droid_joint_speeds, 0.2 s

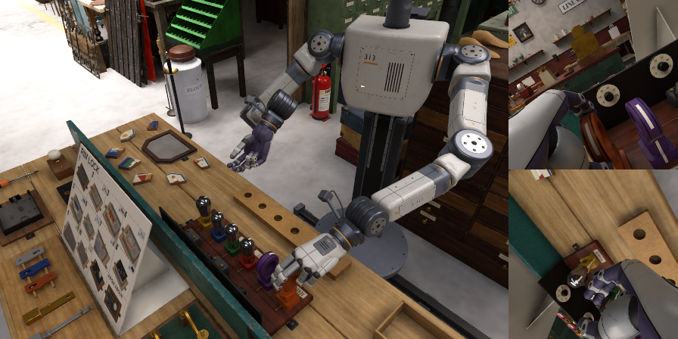R joints 31 37 -28 124 9 -94 -142, 595 -279 193, 99 -14 2, -1 -17 -99, 24, tips 15 27 124, 24 66 125, 7 67 125, -10 40 66, -21 39 59. L joints 72 11 -77 45 66 -19 16, 816 0 97, 36 -35 -86, -82 32 -47, 64, tips 15 -9 124, 24 -89 125, 7 -88 125, -10 -43 56, -22 -41 51. Torso joints 707. Base. Camera 1260 206 794, -67 -42 -61, -49 87 -6

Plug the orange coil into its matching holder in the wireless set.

[-0.03, 0.02, 0.01, 0.06, -0.01, -0.02, 0.02, 0.74, 0.000, 0.000, 0.000, 0.000, 0.000, 0.000, 0.000, 0.000, 0.000, 0.000, 0.000, 0.000, 0.000, 0.000, 0.000, -0.04, -0.14, 0.04, -0.31, 0.41, -0.01, -0.51, 0.48, 0.000, 0.000, 0.000, 0.000, 0.000, 0.000, 0.000, 0.000, 0.000, 0.000, 0.000, 0.000, 0.000, 0.000, 0.000, -0.001, 0.000, 0.000, 0.00]
